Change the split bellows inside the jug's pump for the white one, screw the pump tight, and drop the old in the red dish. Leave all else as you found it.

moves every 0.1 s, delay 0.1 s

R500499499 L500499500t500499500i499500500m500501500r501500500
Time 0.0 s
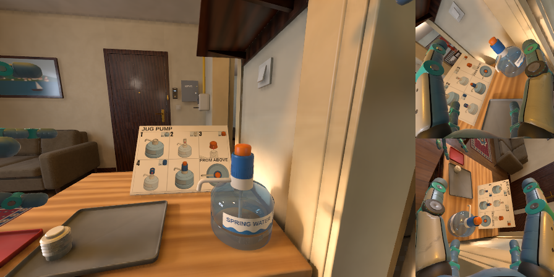C509 R538457291425550543545491589126t500427623i572500623m500572623r428500623e641466265 L449507288577509563564498423126t500573623i573500623m500427623r427500623e399553204 E484509

R500498499 L502498504499500505500t500491500i491500500m500509500r509500500
R499497498 L505497512496501512500t500488500i488500500m500512500r512500500
R499496498 L506496518495502517500t500489500i489500500m500511500r511500500
R499496497 L506496520494502519500t500492500i489500500m500511500r511500500
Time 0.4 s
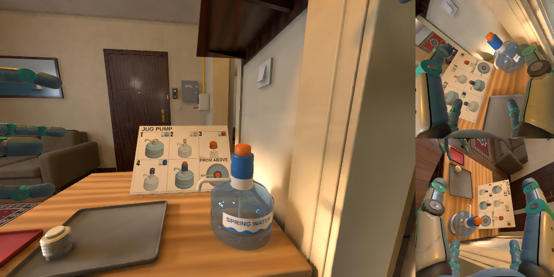C509 R538456291425550543545491589126t500427623i572500623m500572623r428500623e641465265 L450507293575523562563504422109t500561623i561500623m500439623r439500623e393548214 E484509

R498495496 L506496519494502520500t500494500i489500500m500511500r511500500
R498495496 L506496519494503519500t500495500i490500500m500510500r510500500
R498495496 L506496519494504519500t500495500i496500500m500504500r504500500
R498494495 L506496520494504519500t500494500i497500500m500503500r503500500
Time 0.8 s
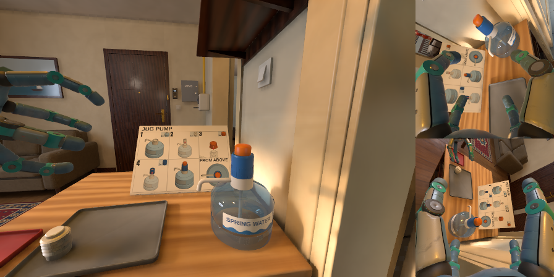C509 R537455289425550544545490589126t500427623i572500623m500572623r428500623e641463264 L453506301567549555557514419092t500554624i551500623m500449623r449500623e386534233 E484509

R498494495 L507496519494504518500t500499501i492500500m500508500r508500500e501465542
R498494494 L507496519493505518500t500486499i471500495m500529495r529500495e506466540
R498494494 L507496519493505518500t500497500i500500499m500500499r500500499
R497493495 L507496520493505518500t500499499i507500500m500493500r493500500
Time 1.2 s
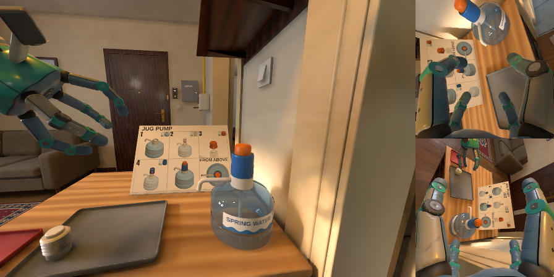C509 R536453287425550544545490589126t500427623i572500623m500572623r428500623e640461263 L455506309556568546548519414068t500546624i536500622m500464622r464500622e386522247 E484509

R497494495 L507497519492506518500
R498495495 L507497519492507517500
R499495496 L508497519492507517500e517462527
R498495496 L508497519492507517500e516455524
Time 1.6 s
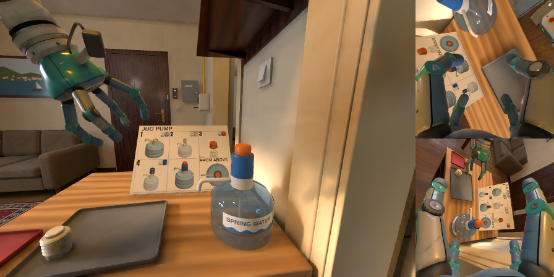C509 R535451286425550544545491589126t500427623i572500623m500572623r428500623e640457262 L458506318538588531533518407083t500548623i548500623m500452623r452500623e394502264 E484509

R498495496 L507496520491507516500e516450521
R499496496 L506496520491507516500e521451519
R499496497 L507497520491507516500e529456518
R499496497 L507497520490507515500e537461517
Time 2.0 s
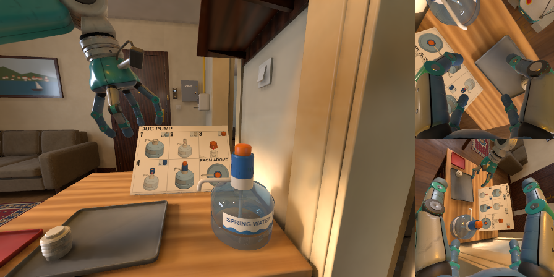C509 R534450284425550544545491589126t500427623i572500623m500572623r428500623e639455261 L460505326518597514519511402083t500548623i548500623m500452623r452500623e403482272 E484509

R499496497 L506497519490507514500e539464513
Re500499498 L506497517491507513500e542469510
R500497498 L504497512494504509500e533479506
hold
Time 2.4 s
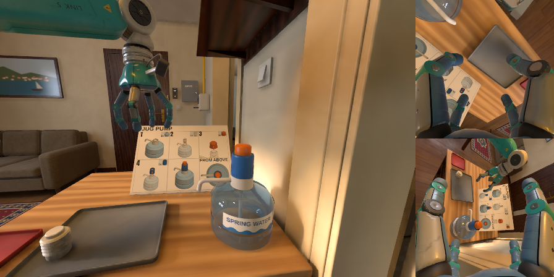C509 R534449284425550544545491589126t500427623i572500623m500572623r428500623e639454260 L462504333501600500509500400083t500548623i548500623m500452623r452500623e419469277 E484509

hold
hold
hold
hold
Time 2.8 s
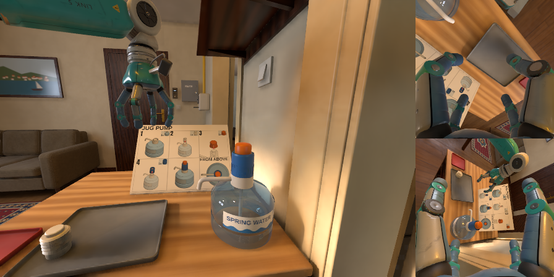C509 R534448284425550543545491589126t500427623i572500623m500572623r428500623e639454260 L462504333500600500509500400083t500548623i548500623m500452623r452500623e420468277 E484509

hold
R500498499 L500496499
hold
hold
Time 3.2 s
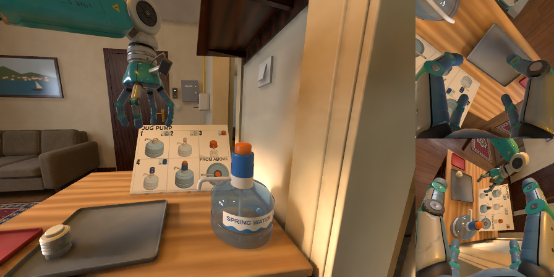C509 R534448284425550543545491589126t500427623i572500623m500572623r428500623e639454260 L462503333500600500509500400083t500548623i548500623m500452623r452500623e420468277 E484509

hold
R500498499 B500500499
B500500491
B500500476
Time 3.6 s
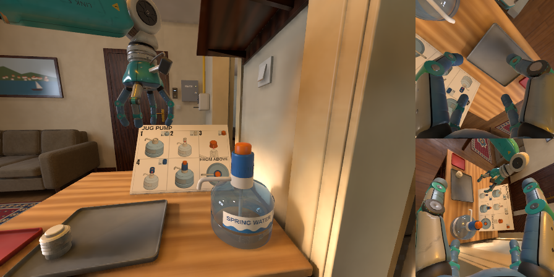C509 R534448284425550543545491589126t500427623i572500623m500572623r428500623e639454260 L462503333500600500509500400083t500548623i548500623m500452623r452500623e420468277 E484509

R501498498 L501498499500501500500 B500500459
L502498498 B500499447
R502499499 L502499500 B500497438
B500496430
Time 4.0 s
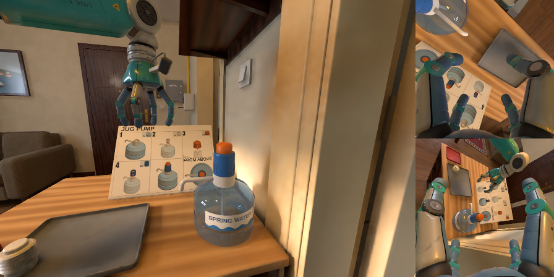C509 R534448283425550543545491589126t500427623i572500623m500572623r428500623e639454260 L463503333500600500508500400083t500548623i548500623m500452623r452500623e420468277 E484509

B500494428
B500491430
B501489436
B501487446
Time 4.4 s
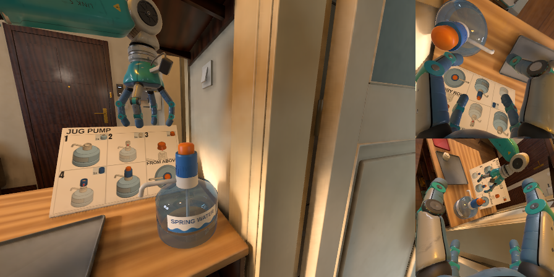C509 R534448283425550543545491589126t500427623i572500623m500572623r428500623e639454260 L463503333500600500508500400083t500548623i548500623m500452623r452500623e420468277 E484509

B500485460
B500484473
R499498499 B501483484
L500498499
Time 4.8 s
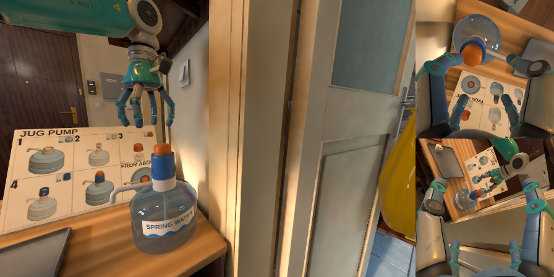C509 R534448283425550543545491589126t500427623i572500623m500572623r428500623e639454261 L463503333500600500508500400083t500548623i548500623m500452623r452500623e420468277 E484509

hold
hold
L500498499
hold
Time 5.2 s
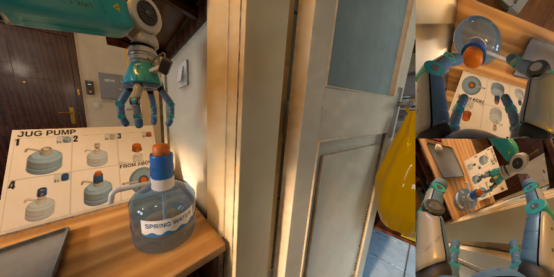C509 R534448283425550543545491589126t500427623i572500623m500572623r428500623e639454260 L463503333500600500508500400083t500548623i548500623m500452623r452500623e420468277 E484509

hold
hold
hold
hold
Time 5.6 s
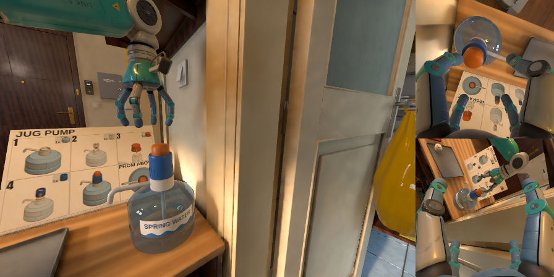C509 R534448283425550543545491589126t500427623i572500623m500572623r428500623e639454260 L463503333500600500508500400083t500548623i548500623m500452623r452500623e420468277 E484509

B500500500 E501500
E515504
R501498496 E543510
L499499500 E577519
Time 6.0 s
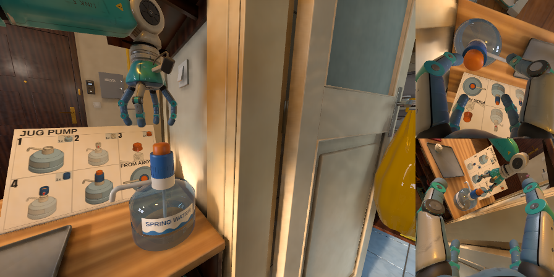C510 R538448281428550548550490586126t500427623i572500623m500572623r428500623e640454253 L469503335500600500502500400083t500548623i548500623m500452623r452500623e423467282 E488510

R498499503 L497501502 E608526
L498498499 E628531
R500498497 E632532
E620529
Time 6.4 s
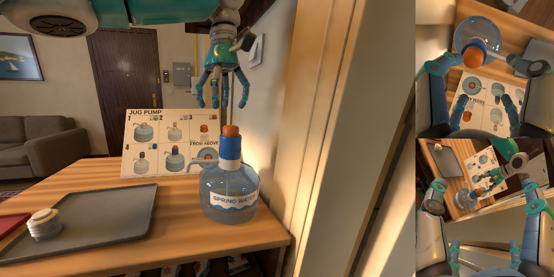C516 R556445261454550573581491558126t500427623i572500623m500572623r428500623e638451191 L516501338500600500461500408083t500548623i548500623m500452623r452500623e452465308 E512516

L501499499 E593523
E558514
R499498498 L500498499
L500497498
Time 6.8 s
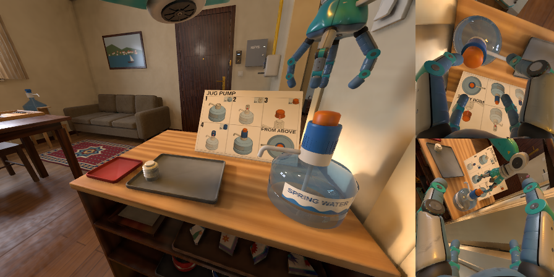C521 R565443236486550585597491522126t500427623i572500623m500572623r428500623e614449141 L557498323500600500429500430083t500548623i548500623m500452623r452500623e487463320 E535522

hold
hold
L500499500
hold
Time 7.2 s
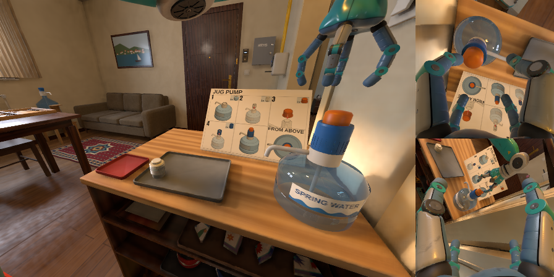C521 R565443235487550586597491521126t500427623i572500623m500572623r428500623e613449139 L559498322500600500428500431083t500548623i548500623m500452623r452500623e488463320 E535522

L501500499500501500500t500496500i496500500m500504500r504500500
L508509495500508500500t500495500i495500500m500505500r505500500
L514519492500515500500t500495500i495500500m500505500r505500500
L514527492500518500500t500495500i495500500m500505500r505500500
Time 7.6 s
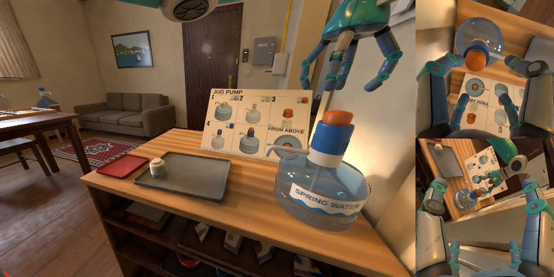C521 R565443235487550586597491521126t500427623i572500623m500572623r428500623e613449139 L562503321500600499421500439075t500544623i544500623m500456623r456500623e491465318 E535522

L510531494500520500500t500491499i486500498m500514498r514500498
L504533497500520500500t500498500i497500500m500503500r503500500
L501532499500519500500t500488498i484500497m500516497r516500497
L499529499500517500500t500502501i504500501m500496501r496500501
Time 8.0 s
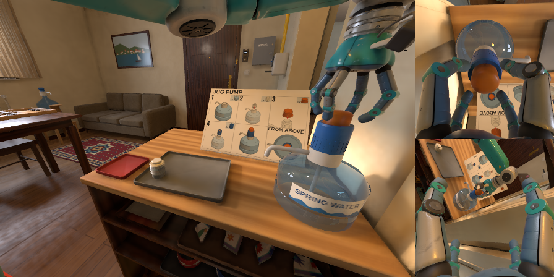C521 R565443235487550586597491521126t500427623i572500623m500572623r428500623e613449139 L565516320500600499408500461062t500539623i537500622m500463622r463500622e493470317 E535522

L499523499500514499500
L499516499500508500500t500506501i508500501m500492501r493500501
L500504500t500503500i504500500
Lm500498500r498500500
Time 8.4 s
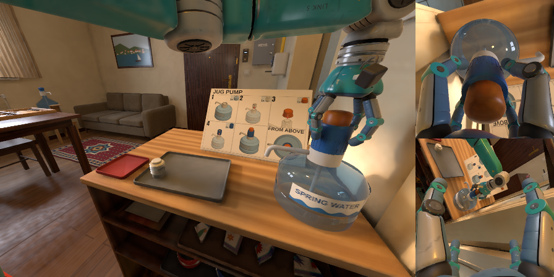C521 R565443235487550586597491521126t500427623i572500623m500572623r428500623e613449139 L565524319500600499403500477067t500540624i540500623m500460623r460500623e493476317 E535522

hold
hold
hold
Lt500495500i495500500m500505500r505500500
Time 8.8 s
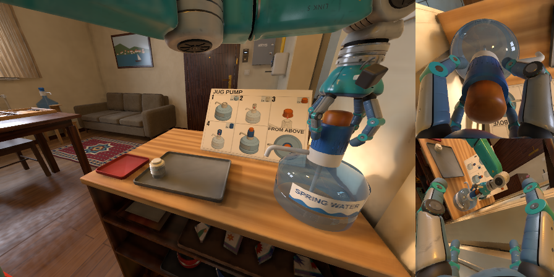C521 R565443235487550586597491521126t500427623i572500623m500572623r428500623e613449139 L565524320500600500403500477069t500541623i541500623m500459623r459500623e493476317 E535522

hold
Lt500495500i495500500m500505500r505500500
Lt500494500i495500500m500505500r505500500
Lt500494500i495500500m500505500r505500500
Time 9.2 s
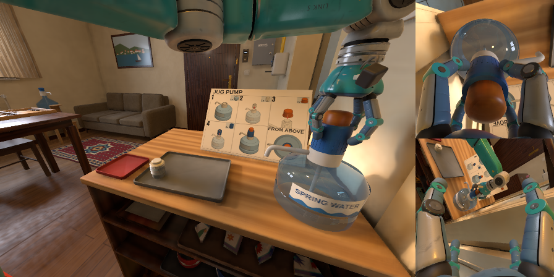C521 R565443235487550586597491521126t500427623i572500623m500572623r428500623e613449139 L565524320500600500403500477058t500535623i536500623m500464623r464500623e493476317 E535522

Lt500499500i495500500m500505500r505500500
L500499499t500498499i499500500m500502500r502500500
L500500499t500490497i488500497m500513497r513500497
L499501499500496500500t500481493i477500491m500524491r524500491
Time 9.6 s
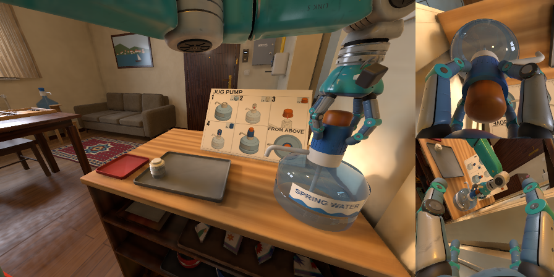C521 R565443235487550586597491521126t500427623i572500623m500572623r428500623e613449139 L565524320500600500403500477055t500534623i534500623m500466623r465500623e493476317 E535522

L500501499500491500500t500477491i470500487m500530487r531500487
L500500500500483500500
L500499500500473500500
L500499500500462500500
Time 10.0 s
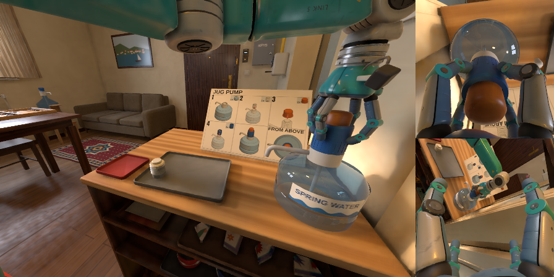C521 R565443235487550586597491521126t500427623i572500623m500572623r428500623e613449139 L565525320500600500411500455052t500533623i533500622m500467623r467500623e493476317 E535522

L500499500500452500500
L501499500501446499500
L501499500501444499500
L501498501500444499500e499504500
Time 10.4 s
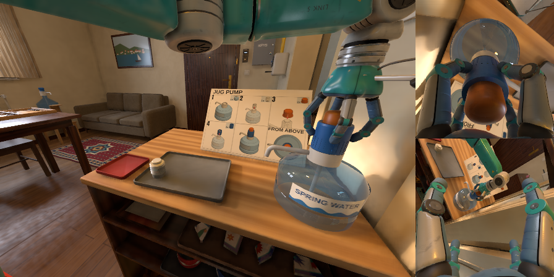C521 R565443235487550586597491521126t500427623i572500623m500572623r428500623e613449139 L565524320500600500465500406052t500533623i532500622m500467623r467500623e493476317 E535522

L501498501500444500500
L501498501500445500500
R500499499 L500497501501445499500
L500497501501444499500
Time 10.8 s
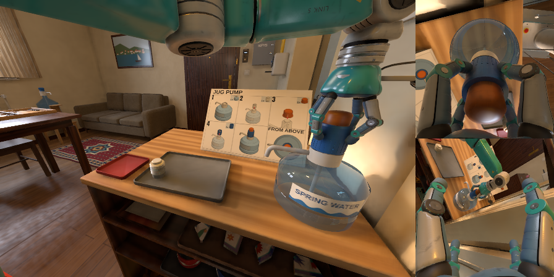C521 R565443235487550586597491521126t500427623i572500623m500572623r428500623e613449139 L565524320500600500544500410052t500533623i532500622m500467623r467500623e493477317 E535522

L500497501501444500500
L500497501501444500500
L500497501501444500500
L499497501501444500500e501504499
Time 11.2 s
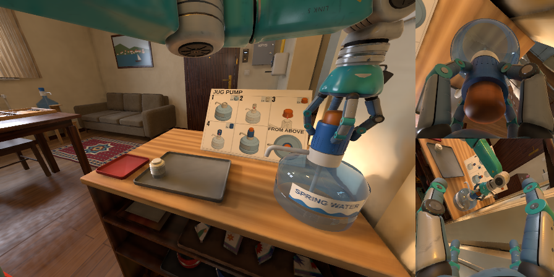C521 R565443235487550586597491521126t500427623i572500623m500572623r428500623e613449139 L565524320500600500596500472052t500533623i532500622m500467623r467500623e493477317 E535522

L499497501501445500500
L499497501501445500500
L499497501501444500500
L499497501501444500500
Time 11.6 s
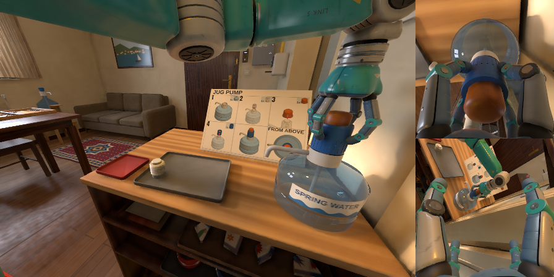C521 R565443235487550586597491521126t500427623i572500623m500572623r428500623e613449139 L565524320500600500586500551052t500533623i532500622m500467623r467500623e493479317 E535522

L499497501501445500500
L499497500501445500500
L499497500500444500500
L499497500500444500500
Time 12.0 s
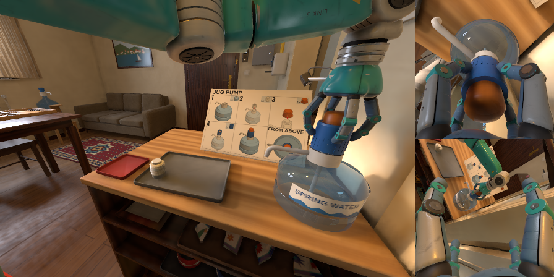C521 R565443235487550586597491521126t500427623i572500623m500572623r428500623e613449139 L565524320500600500522500598052t500533623i532500622m500467623r467500623e493480317 E535522

L499497500501444500500e501505499
L499497499501445500500
L499497499500445500500
L499497499500444500500
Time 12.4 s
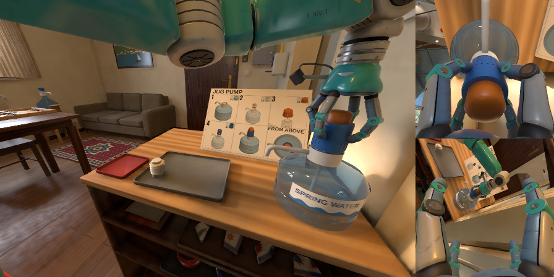C521 R565443235487550586597491521126t500427623i572500623m500572623r428500623e613449139 L565524320500600500453500588052t500533623i532500622m500467623r467500623e493481317 E535522

L500497499500444500500
L500497499500457500500
L499497499500479500500
hold
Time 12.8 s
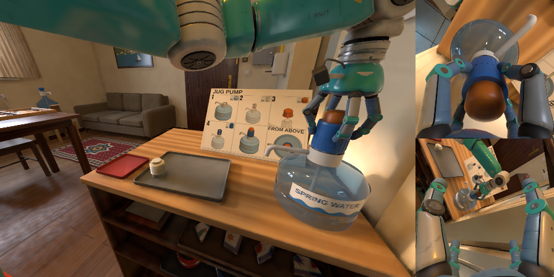C521 R565443235487550586597491521126t500427623i572500623m500572623r428500623e613449139 L565524320500600500407500538052t500533623i532500622m500467623r467500623e493482316 E535522

hold
hold
hold
Lt500484495i478500493m499523492r523500492
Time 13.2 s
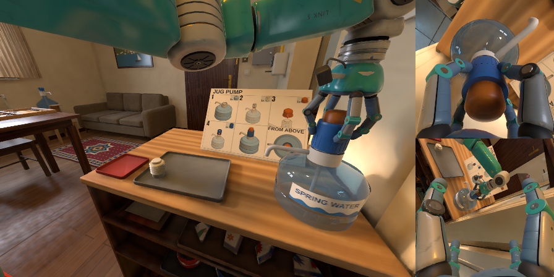C521 R565443235487550586597491521126t500427623i572500623m500572623r428500623e613449139 L565524320500600500407500537052t500533623i532500622m500467623r467500623e493482316 E535522

L500497499500501500500t500494499i492500498m500508498r508500498
L500497499500502500500t500501500i501500500m500499500r499500500
L499497499500503500500t500502500i502500500m500498500r498500500
L500498499500504500500t500503500i503500500m500497500r497500500
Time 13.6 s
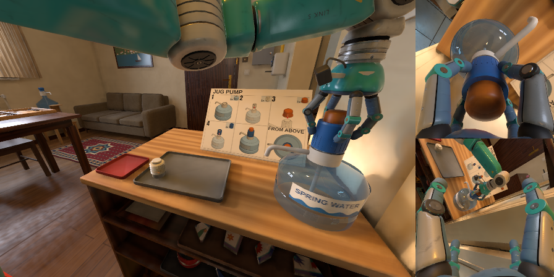C521 R565443235487550586597491521126t500427623i572500623m500572623r428500623e613449139 L565523320500600500408500539057t500535623i535500623m500465623r464500623e493482316 E535522

L500498500500508500500t500503500i503500500m500497500r497500500
L500498500500526500500
L499498500500544500500
L499498500500553500500i501500500
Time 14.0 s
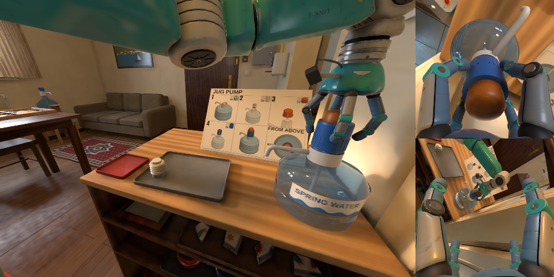C521 R565443235487550586597491521126t500427623i572500623m500572623r428500623e613449139 L565523320500600500422500562062t500538623i537500623m500463623r462500623e493481316 E535522

L500498499500555500500t500501500i501500500m500499500
L500498499500555500500i501500500
L500498499500555501500i501500500e501501498
L499498500500555501500
